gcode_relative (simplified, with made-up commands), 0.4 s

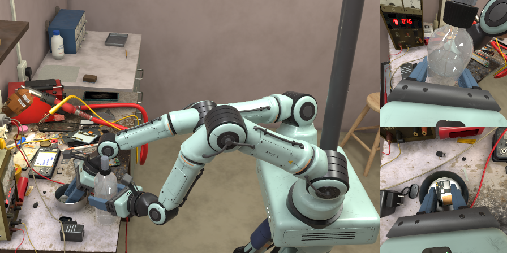R 679 1 783, 54 13 -83, 22 -97 0, 36. L 568 76 867, 80 -54 -26, -56 -83 0, 66. Camera 408 1111 1758, -7 -85 -53, -100 3 8

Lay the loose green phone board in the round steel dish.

T1 G91 G1 X-0.7 Y0.1 Z-0.1 A0.0 B0.0 C0.0 S51.0
T2 G91 G1 X0.0 Y0.0 Z0.0 A0.0 B0.0 C0.0 S56.1
